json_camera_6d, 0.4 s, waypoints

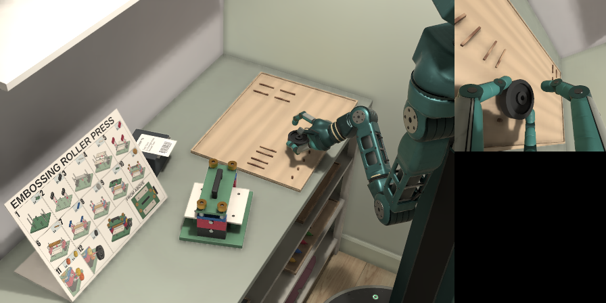R 219 -60 1974, -54 -10 84, 55 -79 26, 64, tips 0 -45 153, 26 15 150, -40 23 152. Base. Camera 1303, 1 -76 -65
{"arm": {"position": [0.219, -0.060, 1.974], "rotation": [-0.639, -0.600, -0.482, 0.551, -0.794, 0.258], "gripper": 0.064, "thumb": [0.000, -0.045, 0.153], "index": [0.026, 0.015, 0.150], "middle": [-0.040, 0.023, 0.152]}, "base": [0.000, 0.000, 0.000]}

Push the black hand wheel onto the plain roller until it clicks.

{"arm": {"position": [0.212, -0.073, 1.962], "rotation": [-0.625, -0.622, -0.471, 0.558, -0.778, 0.288], "gripper": 0.027, "thumb": [0.000, -0.025, 0.148], "index": [0.016, 0.010, 0.146], "middle": [-0.016, 0.009, 0.145]}, "base": [0.000, 0.000, 0.000]}
